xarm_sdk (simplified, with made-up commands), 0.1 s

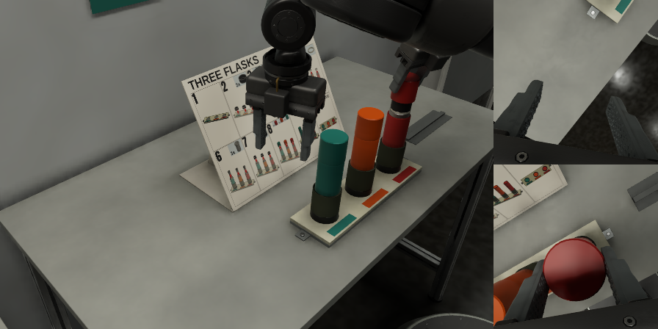R 381 -24 238, 31 -16 -94, -45 -89 0, 52. L 439 387 271, 0 0 -100, -98 -18 0, 67. Base. Camera 115 932 687, 48 -66 -58, -81 -59 0
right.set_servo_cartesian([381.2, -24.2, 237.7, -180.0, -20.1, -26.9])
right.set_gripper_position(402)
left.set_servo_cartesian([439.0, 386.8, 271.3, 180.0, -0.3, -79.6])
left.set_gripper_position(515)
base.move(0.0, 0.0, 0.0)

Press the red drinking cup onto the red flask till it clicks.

right.set_servo_cartesian([381.4, -24.1, 218.7, -180.0, -20.1, -26.9])
right.set_gripper_position(317)
left.set_servo_cartesian([439.1, 386.5, 271.3, 180.0, -0.3, -79.6])
